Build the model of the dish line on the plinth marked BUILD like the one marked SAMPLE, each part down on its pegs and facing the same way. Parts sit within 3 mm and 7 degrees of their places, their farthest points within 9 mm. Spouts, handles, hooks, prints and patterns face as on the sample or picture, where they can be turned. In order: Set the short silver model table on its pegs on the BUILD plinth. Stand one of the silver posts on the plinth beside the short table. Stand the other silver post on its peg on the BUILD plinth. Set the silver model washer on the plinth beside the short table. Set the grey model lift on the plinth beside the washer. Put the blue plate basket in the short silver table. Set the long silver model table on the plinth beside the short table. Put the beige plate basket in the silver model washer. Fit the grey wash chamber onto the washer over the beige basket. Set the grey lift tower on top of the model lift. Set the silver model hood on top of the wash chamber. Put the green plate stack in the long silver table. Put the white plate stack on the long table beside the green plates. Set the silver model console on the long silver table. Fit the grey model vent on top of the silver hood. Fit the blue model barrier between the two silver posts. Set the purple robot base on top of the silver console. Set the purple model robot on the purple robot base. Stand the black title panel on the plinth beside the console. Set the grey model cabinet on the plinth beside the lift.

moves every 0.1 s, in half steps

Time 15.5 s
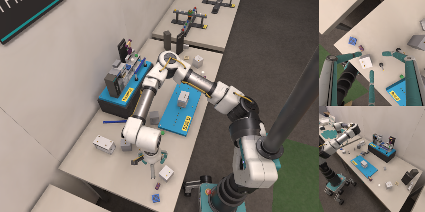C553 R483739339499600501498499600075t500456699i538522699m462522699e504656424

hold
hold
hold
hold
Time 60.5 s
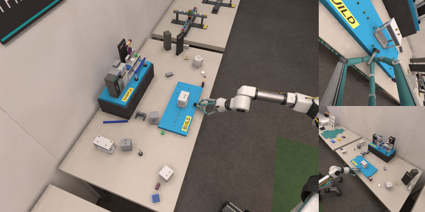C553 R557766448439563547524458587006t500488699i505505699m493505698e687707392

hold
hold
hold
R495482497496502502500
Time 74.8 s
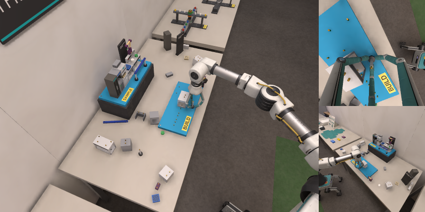C553 R544762446500600500515500401024t500482699i516509699m485509699e618687395

Rm499501500
Rt500499500m499501500
R501494496
R501480496
R501458496
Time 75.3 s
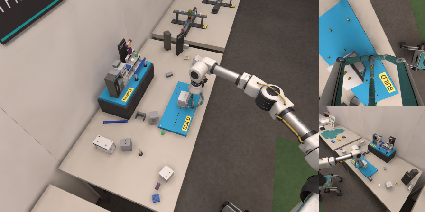C553 R544760446500600500515500401025t500481699i516509699m484510699e618686395

R501422496
R501392496
R501376496
R501376496
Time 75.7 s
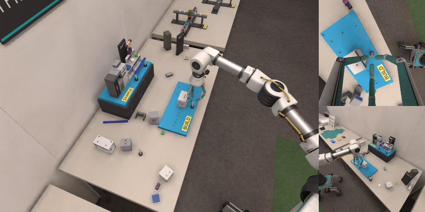C553 R544742446500600501515501401025t500481699i516509699m484510699e618678395

R501398496
R501426496
R501458496
hold
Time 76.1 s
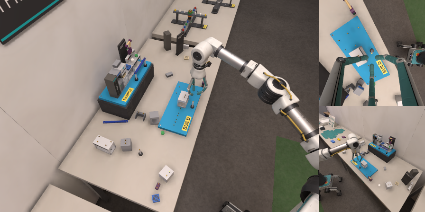C553 R544730446500600500515500401025t500481699i516509699m484510699e615671393

hold
hold
hold
B503498506
B507495515
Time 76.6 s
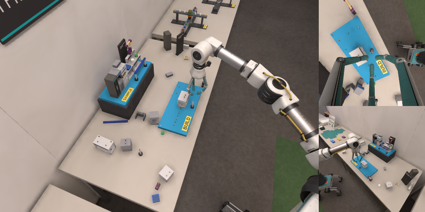C553 R543730446500600501515501401025t500481699i516509699m484510699e614671393

B512491526
B517487537
B522483547
B526481555
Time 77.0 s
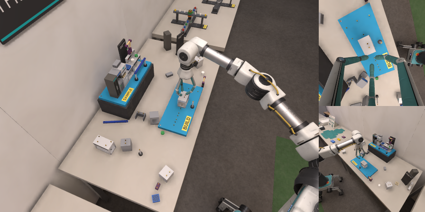C553 R523730445500600501526501403025t500481699i516509699m484510699e601671401

B530479562
B533478569
R499498494500500500500 B535477574
B537476577
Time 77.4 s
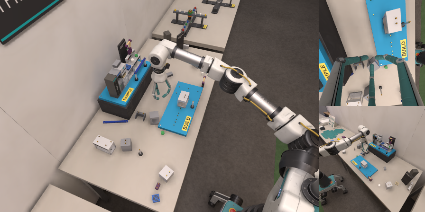C553 R493730441500600500542500409025t500481699i516509699m484510699e572671411

B538474579
B538474579
B537475577
B536476574
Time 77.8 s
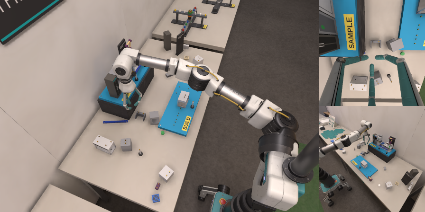C553 R448730423500600500565500424025t500481699i516509699m484510699e537671415

B534477570
B530479564
B527482557
B523484549
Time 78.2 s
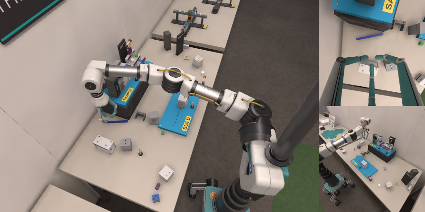C553 R419730403500600500578500438025t500481699i516509699m484510699e507671412

B518487539
B513490529
B508494518
hold
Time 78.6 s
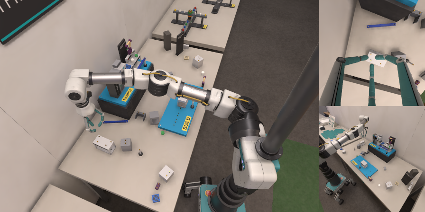C553 R406730391500600500584500445025t500481699i516509699m484510699e494670409

hold
hold
hold
hold
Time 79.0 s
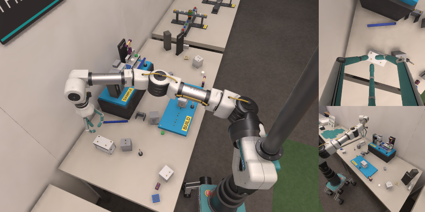C553 R406730391500600500584500445025t500481699i516509699m484510699e494671409

hold
hold
hold
hold
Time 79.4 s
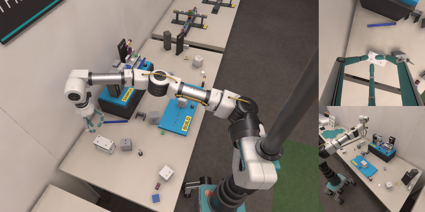C553 R406730391500600500584500445025t500481699i516509699m484510699e494671409

R520492492
R542488483500496500500
R574494472500486500500
R603508463500472500500
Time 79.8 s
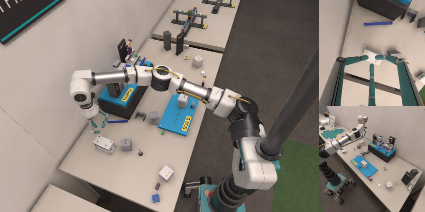C553 R414729388499600501586501450025t500481699i516509699m484510699e497670417

R627526453500454500500
R642538447498438499500
R650546442500430497500
R651552441500428497500
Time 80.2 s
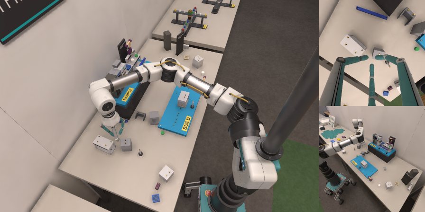C553 R439736379499600501599502484025t500481699i516509699m484510699e506674434

R643556445500434497500
R631558448498444496500
R601554459498464496500
R567546472
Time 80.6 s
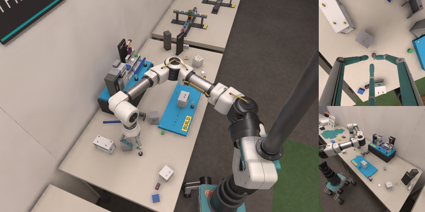C553 R460747371499600500599501515025t500481699i516509699m484510699e512680442

R535530486498494499500
R515514493
R505504496
hold
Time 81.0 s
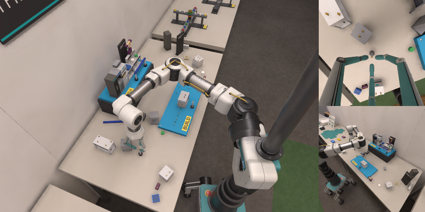C553 R463750370499600500599501516025t500481699i516509699m484510699e513682444

hold
R501518498501500498500e500502500
R501540498
R501564498
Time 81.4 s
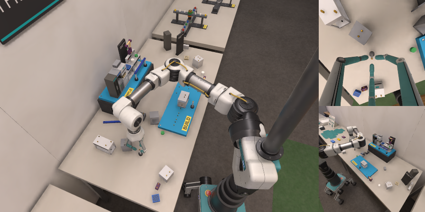C553 R463754370500600500599500516025t500481699i516509699m484510699e513682443

R502576497
R502568497
R502550497
R501526498
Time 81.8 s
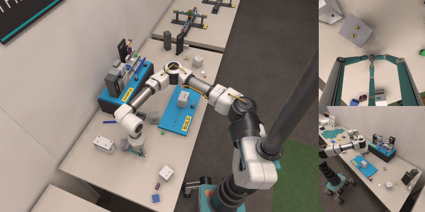C553 R463766370500600500599500517025t500481699i516509699m484510699e512688443

hold
hold
Rt500503500i498499500m502499500
Rt500505500i496498500m504498500
Rt500505500m504498500
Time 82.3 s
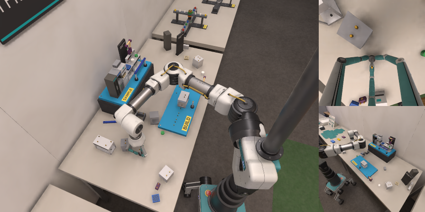C553 R463767370500600500599500516021t500483699i514508699m485509699e513689443

Rt500505500i496497500m504498500
Rt500505500i496497500m504498500
Rt500505500i496498500m504498500
Rt500505500i496498500m504497500
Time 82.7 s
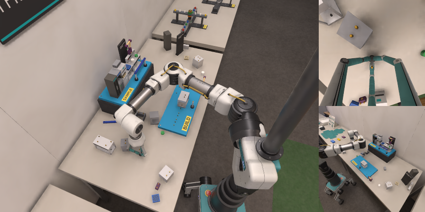C553 R463767370500600500599500516009t500490700i509505699m490506699e513689443

Rt500505500i496498500m504497500
Rt500501499i498499499m501499499
Rt500505498i493496497m506496497
Rt500507497i491494496m509495496
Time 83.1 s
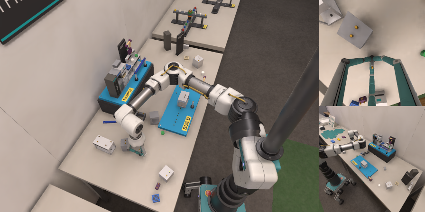C553 R463767370500600500599500516006t500491699i508505699m491505699e513689443

hold
hold
R504478501
R510454507
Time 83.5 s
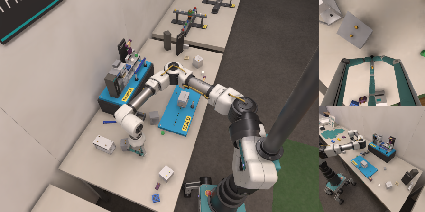C553 R463766370500600500599500516005t500492699i508505699m492505699e513688443

R526426526
R547412551500504500500
R572416579501514498500
R588430600501524498500
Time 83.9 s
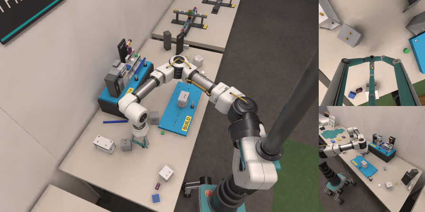C553 R470752378500600500599500514005t500492699i508505699m492505699e521683451

R600448611501536498500e628486589
R605462617501544498500e645494587
R607472619501550498500e654502576
R607478619501552498500e662504562
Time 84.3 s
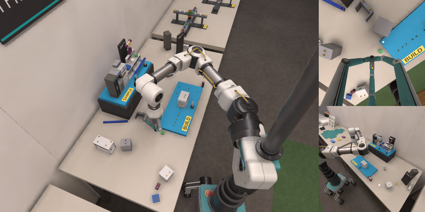C553 R488745399500600500599500488005t500492699i508505699m492505699e545681466

R605478617501552498500e666508550
R605478617502554497500
R605480617502554497500
R604480619501552498500
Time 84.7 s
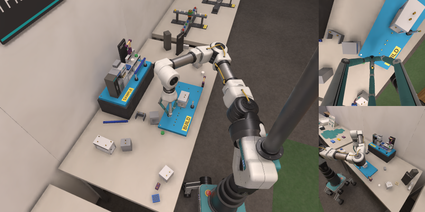C553 R507742421501600500590500456005t500492699i508505699m492505699e576684474

R607480619501552498500
R607480619501552498500
R607480619501554498500
R605482617501552498500e651496458
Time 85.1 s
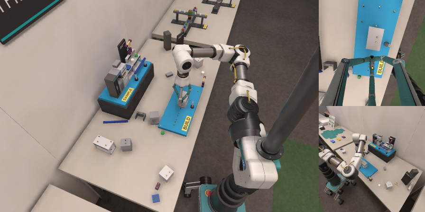C553 R526738443501600499571499430005t500492699i508505699m492505699e606689471

R607488619501550498500e649464447
R607498619502544497500e640434438
R604518616504534498500e620444436
R597540609503524500500e596470441
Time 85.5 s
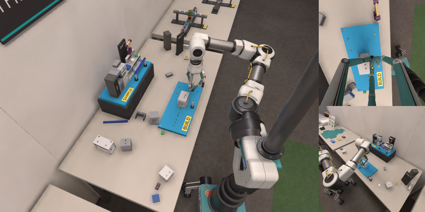C553 R543738462501600499551498414005t500492699i508505699m492505699e632681461

R577572588e570496454
R558592564e544510470
R532588535503500500500e520512485
R514568515e509510494
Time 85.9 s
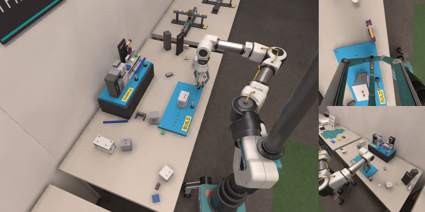C553 R556753478502600499544499410005t500492699i508505699m492505699e642681454

R504538501
hold
hold
hold
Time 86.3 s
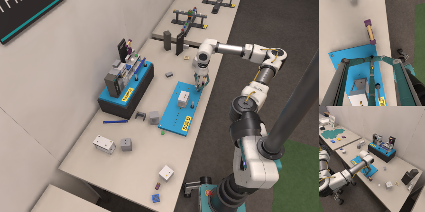C553 R557758479502600500544500410005t500492699i508505699m492505699e642681454

hold
hold
R498496499
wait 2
R498498499
hold
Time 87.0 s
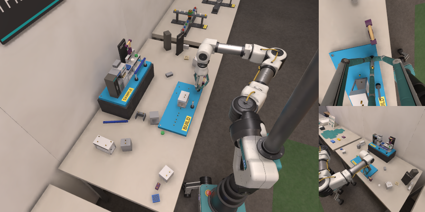C553 R557758479502600500544500410005t500492699i508505699m492505699e642681454

R500498497
Rt500506498i491496496m508496497
R501500496
R500504497498502499500
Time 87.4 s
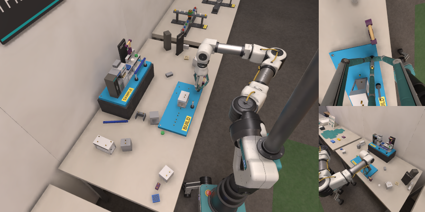C553 R557758479501600500544500410005t500492699i508505699m492505699e642681454

R500508497
R498510499
R500512497
R501512498
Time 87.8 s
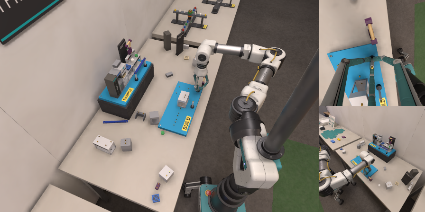C553 R556760479502600499543499410005t500492699i508505699m492505699e641681455

R502512497
R501512498
R501512498
R501510498
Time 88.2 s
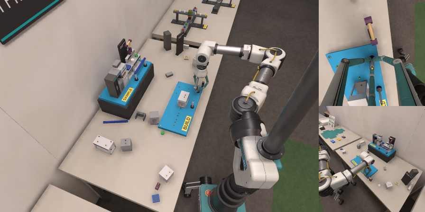C553 R556762479502600500543499410005t500492699i508505699m492505699e641681455

hold
R501498498
hold
hold
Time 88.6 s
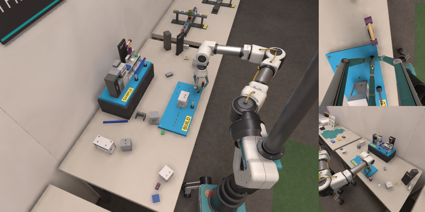C553 R556762479502600500543499410005t500492699i508505699m492505699e641681455

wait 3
R501498496t500503499i495497498m504498498
Rt500501500i499500500m501500500
Rt500499500i501501500m499501500
Rt500498500i501501500m499501500
Rt500498500i502501500m498501500
Rt500498500i502501500m497501500
Rt500491500i507504500m493504500
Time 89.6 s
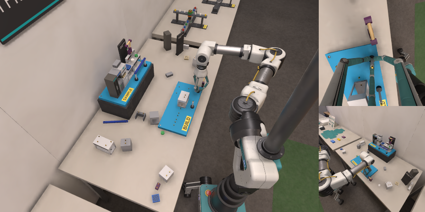C553 R556762478502600500543499410011t500489699i511507699m490506699e641681455

Rt500489500i506503500m494503500
Rt500493500
Rt500499500
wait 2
R501488498
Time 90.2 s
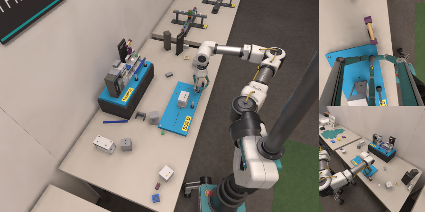C553 R556762478502600499543499410025t500481699i516510699m484509699e641681455

R501470498
R501448498
R500430497e500492500
R500418500e496494502
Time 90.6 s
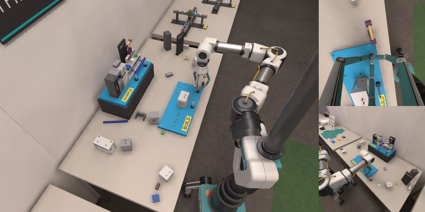C553 R556755479502600500543499410025t500481699i516510699m484509699e641680455

R501414508e495492504
R504420525500506500500t500494500i505503500m495503500e490492507
R508434550500520500500t500489500i510506500m490506500e486490510
R511454567500540500500t500485500i514508500m486508500e482490512
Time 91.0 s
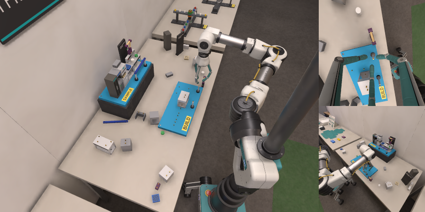C553 R557741483502600499539499408037t500474699i521512699m479512699e640678455

R511476574501564498500t500484500i515508500m485509500e481492513
R511492570501582498500t500487500i512507500m488507500e481496513
R511500564501590498500i507504500e481496513
R510502559501592498500e482496512
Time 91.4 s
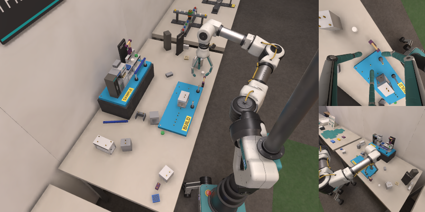C553 R559738495502600498502498400071t500458699i536521699m464521699e637677457

R509500556501592498500e478496514
R508500555501592498500e478500514
R509500556503592500500
R509502556503592500500
